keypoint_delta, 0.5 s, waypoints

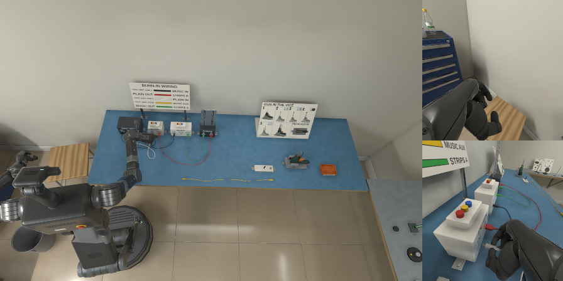R -368 1677 962, 5 88 47, 99 0 -11, 0, tips 17 35 107, 19 55 108, 7 45 63, -10 43 56, -22 42 51. L -1098 1539 717, 26 77 59, 92 0 -40, 14, tips 17 -27 106, 17 -67 108, 7 -44 74, -10 -41 66, -21 -39 59. Base. Camera 1710, 5 87 49, 100 -5 0

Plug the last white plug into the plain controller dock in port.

R501500508504500500495500501t500506497i501495497m500500500r500500500l501499500 L500500500504500498496500502t500501501i500500500m500500500r500500500l500500500 B500500500
